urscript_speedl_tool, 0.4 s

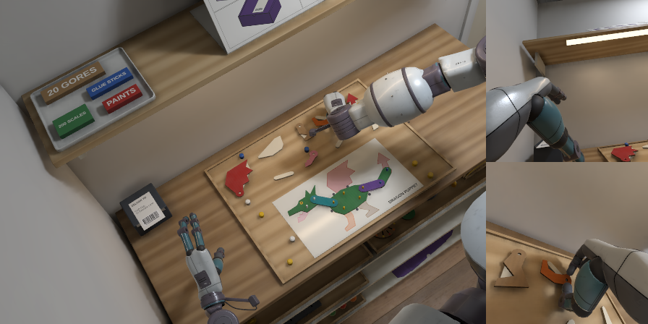R 101 1384 1068, 7 97 24, -6 -24 97, 9, tips 24 36 133, 26 77 135, 9 54 88. L -298 1231 583, -9 40 91, 42 85 -33, 119, tips 22 14 152, 30 -130 154, 6 -130 154. Base. Camera 1402, -13 83 55, 99 16 0

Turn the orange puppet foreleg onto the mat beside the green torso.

speedl(in_tool([-0.005, -0.003, -0.064, 0.00, 0.01, -0.11]), a=5) # right
rq_move(243) # right
set_thumb([0.000, 0.000, 0.000]) # right
set_index([0.000, 0.000, 0.000]) # right
set_middle([0.000, -0.001, -0.010]) # right
speedl(in_tool([0.000, 0.000, 0.000, 0.00, 0.00, 0.00]), a=5) # left
rq_move(0) # left
set_thumb([0.000, 0.000, 0.000]) # left
set_index([0.000, 0.000, 0.000]) # left
set_middle([0.000, 0.000, 0.000]) # left
set_base([0.000, 0.000, 0.000])
